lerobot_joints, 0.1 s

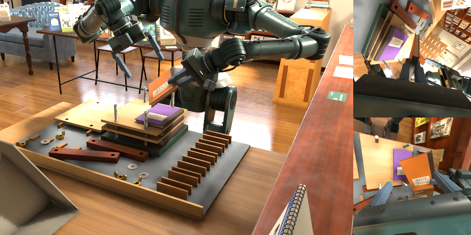R joints 73 11 -56 82 91 -96 44, 455 53 277, -20 46 -86, -35 79 50, 110. L joints 64 64 -66 102 126 -58 49, 464 168 243, 8 -82 -56, 41 -48 77, 13. Torso joints 489. Base. Camera 1363 687 603, -79 -45 -42, -50 87 2
{"right_j1.pos": 72.8, "right_j2.pos": 11.1, "right_j3.pos": -56.4, "right_j4.pos": 82.3, "right_j5.pos": 90.7, "right_j6.pos": -95.9, "right_j7.pos": 43.8, "right_grip.pos": 100, "left_j1.pos": 63.7, "left_j2.pos": 63.6, "left_j3.pos": -66.3, "left_j4.pos": 102.1, "left_j5.pos": 125.7, "left_j6.pos": -58.0, "left_j7.pos": 49.2, "left_grip.pos": 11, "t1.pos": 488.5, "forward.pos": 0.0, "left.pos": 0.0, "turn_left.pos": 0.0}

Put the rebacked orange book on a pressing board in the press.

{"right_j1.pos": 71.5, "right_j2.pos": 10.9, "right_j3.pos": -57.3, "right_j4.pos": 83.0, "right_j5.pos": 89.6, "right_j6.pos": -94.7, "right_j7.pos": 44.1, "right_grip.pos": 100, "left_j1.pos": 60.2, "left_j2.pos": 59.2, "left_j3.pos": -64.0, "left_j4.pos": 100.6, "left_j5.pos": 128.3, "left_j6.pos": -57.6, "left_j7.pos": 37.4, "left_grip.pos": 0, "t1.pos": 488.6, "forward.pos": -0.1, "left.pos": 0.0, "turn_left.pos": 0.0}
